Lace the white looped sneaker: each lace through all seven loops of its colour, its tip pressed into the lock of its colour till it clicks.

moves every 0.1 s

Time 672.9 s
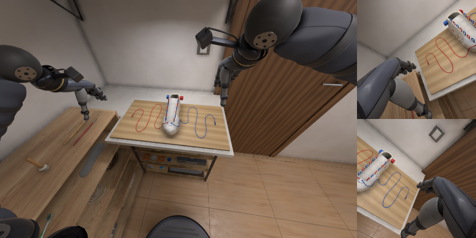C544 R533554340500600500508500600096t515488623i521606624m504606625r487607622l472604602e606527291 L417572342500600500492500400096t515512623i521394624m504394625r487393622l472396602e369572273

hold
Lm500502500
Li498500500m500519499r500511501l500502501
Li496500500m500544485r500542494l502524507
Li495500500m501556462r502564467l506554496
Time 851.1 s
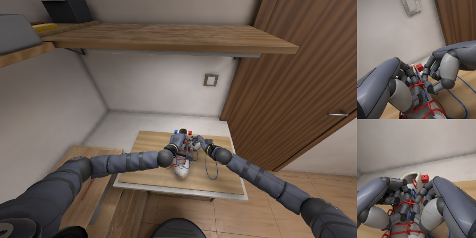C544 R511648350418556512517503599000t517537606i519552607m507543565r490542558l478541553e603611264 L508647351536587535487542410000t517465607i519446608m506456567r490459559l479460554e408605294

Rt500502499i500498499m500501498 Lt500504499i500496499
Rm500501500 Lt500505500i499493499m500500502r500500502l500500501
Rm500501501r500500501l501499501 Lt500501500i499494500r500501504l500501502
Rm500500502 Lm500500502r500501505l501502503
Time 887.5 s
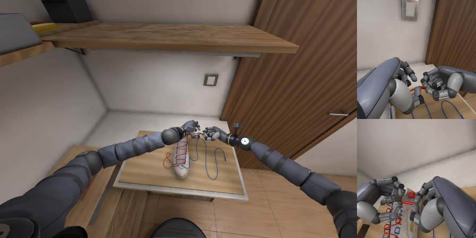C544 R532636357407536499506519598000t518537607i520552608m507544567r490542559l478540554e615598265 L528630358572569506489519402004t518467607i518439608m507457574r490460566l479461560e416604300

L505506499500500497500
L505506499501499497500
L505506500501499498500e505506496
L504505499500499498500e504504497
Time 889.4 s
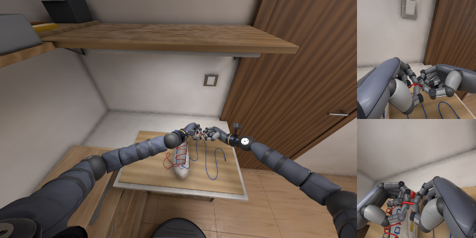C544 R532636357407536499506519598000t518537607i520552608m507544567r490542559l478540554e615598265 L531634357575566507491520402000t518464606i519447607m507456572r491460564l479461558e419608297

Lt500497499m500500497r500500497l500500498
Lm500500497l500499498
Lm500500497r500500497
Lm500500497r499499498l500499498
Rt501503498
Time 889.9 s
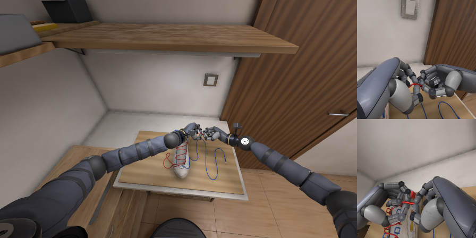C544 R532636357407536499506518598000t518537607i519552608m507544567r490542559l478540554e615598265 L531634357575566507491520402000t518464606i519446607m507456568r490460560l479460555e419608297

Rt500501500i500499500
Rt500499500i500501500 Lr500499499
Rt500498500i500502500
Rt500496500i500504500
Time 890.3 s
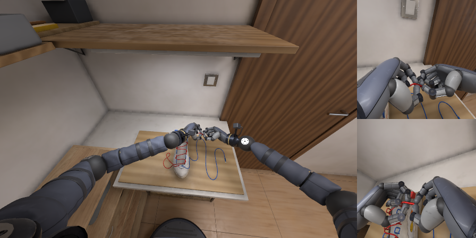C544 R532636357407536499506518598000t518536607i519553608m507544567r490542559l478540554e615598265 L531634357575566507491520402000t518464606i519446607m507456567r490459559l478460554e419608297

Rt500495500i499505500
Ri499508500m500499503r500500502l500500502
Rt500499500m500499505l501499504
Rm500500506
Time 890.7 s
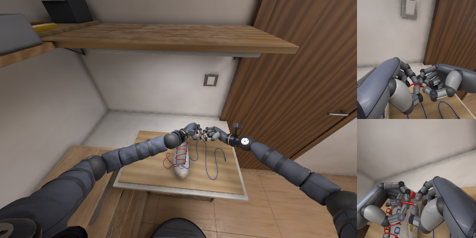C544 R532636357407536499506519598005t518531607i518560608m507543569r490542561l478540556e615598265 L531634357575566507491520402000t518464606i519446607m507456567r490459559l478460554e419608297

Rr500500502l501499503
Rm500500503r500500502
R501501500r500500502l500500502
R504501500r500500502l500500501
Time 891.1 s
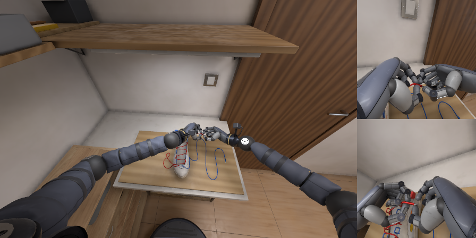C544 R532636357407536499506518598005t518532607i518562608m507543574r490542563l479539559e614599265 L531634357575566507491520402000t518464606i519446607m507456567r490459559l478460554e419608297

R510503499
R518505498 L499500501500499502500
R529507497502500498500r500499501 L497500503500498506500
R539508496503500497500 L496500504499497510500
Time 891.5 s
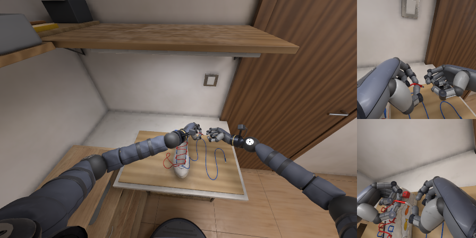C544 R540638356407537499506517598005t518532607i518562608m507543574r490541565l478539560e616600261 L530634358572569508492520402000t518464606i519446607m507456567r490459559l478460554e419607298

R546510495504501495500r500499501 L495500506499496513500
R546510496506501494500e508499483 L494501508498495516500
R534511499507501492500 L493501508498495517500
R518512503509501491500 L493501508498495517500
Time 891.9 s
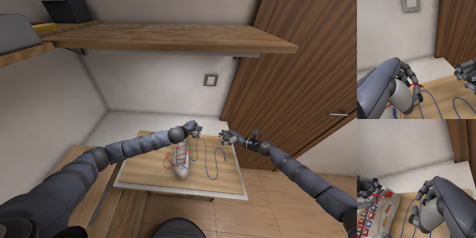C544 R557642355411545504509509599005t518532607i518562608m507543574r490540566l478539560e618600254 L526635361555583511495516401000t518464606i519446607m507456567r490459559l478460554e422602304

R502513507511502489500 L492502509498495517500e514483516
R491514509512502487500 L492502509498495517500
R486514510513502486500 L493501509498495517500
R486514511513503486500 L494501508498495517500
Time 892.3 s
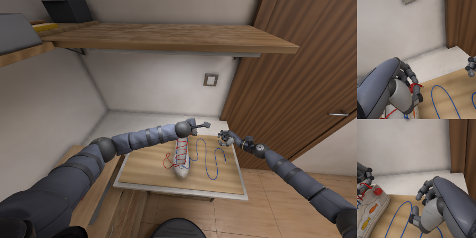C544 R556649359420558515511490599005t518532607i518562608m507543574r490540566l478539560e616603255 L523636365532594511499512401000t518464606i519446607m507456567r490459559l478460554e429596310

R486514510513503487500 L494502508499495517500
R487514510513502487500 L493502508499495517500
R487515510512502487500 L493502508498495517500
R488513510511502487500e502483526 L493503508498495517500
